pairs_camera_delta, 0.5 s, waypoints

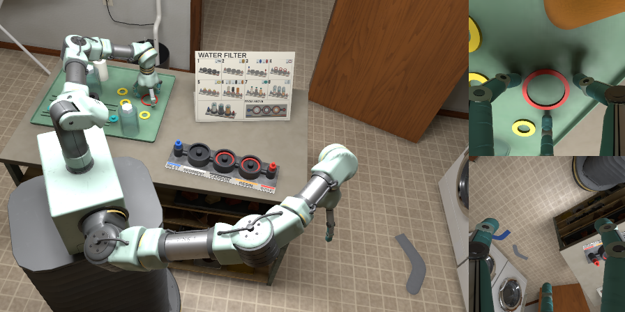R 228 164 1185, -9 62 78, -39 -74 55, 142, tips 0 -82 147, 71 41 147, -71 41 147. L -376 -262 1838, -9 62 78, 61 -58 54, 84, tips 0 50 147, 43 -25 147, -43 -25 147. Base. Camera 1321, 9 -62 -78

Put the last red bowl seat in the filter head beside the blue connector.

R: position x=+0 y=+0 z=+0 | L: position x=+0 y=+0 z=+0 grip=-18 thumb thumb_x=+0 thumb_y=-10 thumb_z=+0 index index_x=-8 index_y=+5 index_z=+0 middle middle_x=+8 middle_y=+4 middle_z=+0 | base forward=+0 left=+0 turn_left=+0.0
